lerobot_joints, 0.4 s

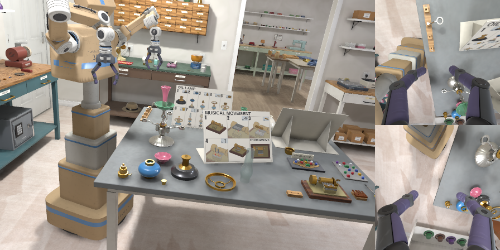R joints 141 41 -120 129 -71 32 143, 304 -280 391, 0 0 -100, 86 50 0, 77, tips 0 -47 146, 0 47 147. L joints 142 42 -122 129 -72 32 4, 304 288 391, 0 1 -100, 98 22 0, 45, tips 0 31 146, 0 -30 147. Torso joints 588. Base. Camera 1157 -1534 766, -27 89 -36, 94 33 10
{"right_j1.pos": 141.5, "right_j2.pos": 41.3, "right_j3.pos": -120.3, "right_j4.pos": 128.9, "right_j5.pos": -71.3, "right_j6.pos": 32.1, "right_j7.pos": 142.6, "right_grip.pos": 61, "right_thumb_x.pos": 0.0, "right_thumb_y.pos": -47.2, "right_thumb_z.pos": 145.8, "right_index_x.pos": 0.0, "right_index_y.pos": 46.6, "right_index_z.pos": 146.7, "left_j1.pos": 142.4, "left_j2.pos": 42.2, "left_j3.pos": -121.7, "left_j4.pos": 128.9, "left_j5.pos": -71.9, "left_j6.pos": 32.1, "left_j7.pos": 3.9, "left_grip.pos": 36, "left_thumb_x.pos": 0.0, "left_thumb_y.pos": 31.5, "left_thumb_z.pos": 146.0, "left_index_x.pos": 0.0, "left_index_y.pos": -30.5, "left_index_z.pos": 146.6, "t1.pos": 588.2, "forward.pos": 0.0, "left.pos": 0.0, "turn_left.pos": 0.0}

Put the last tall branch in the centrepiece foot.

{"right_j1.pos": 141.5, "right_j2.pos": 42.3, "right_j3.pos": -121.0, "right_j4.pos": 128.7, "right_j5.pos": -71.6, "right_j6.pos": 31.8, "right_j7.pos": 141.3, "right_grip.pos": 62, "right_thumb_x.pos": 0.0, "right_thumb_y.pos": -47.3, "right_thumb_z.pos": 145.8, "right_index_x.pos": 0.0, "right_index_y.pos": 46.9, "right_index_z.pos": 146.7, "left_j1.pos": 142.0, "left_j2.pos": 41.0, "left_j3.pos": -121.2, "left_j4.pos": 128.5, "left_j5.pos": -71.5, "left_j6.pos": 32.4, "left_j7.pos": 4.8, "left_grip.pos": 36, "left_thumb_x.pos": 0.0, "left_thumb_y.pos": 31.8, "left_thumb_z.pos": 145.7, "left_index_x.pos": 0.0, "left_index_y.pos": -30.6, "left_index_z.pos": 146.6, "t1.pos": 588.2, "forward.pos": -21.7, "left.pos": 68.6, "turn_left.pos": 9.3}
